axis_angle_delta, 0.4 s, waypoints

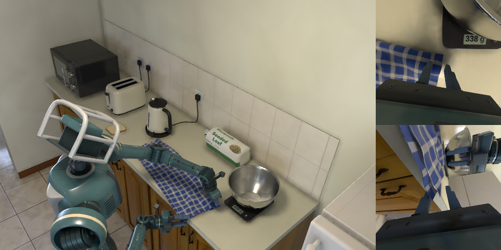R 433 121 4, 98 15 -15, 14 3 99, 36. L 586 203 44, 25 11 -96, 40 -91 0, 31. Camera 351 -957 1321, 6 82 -57, 100 -6 2

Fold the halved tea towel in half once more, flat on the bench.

right position: 0.0 0.0 0.0; gripper: 0.0
left position: 0.2 0.2 -1.3
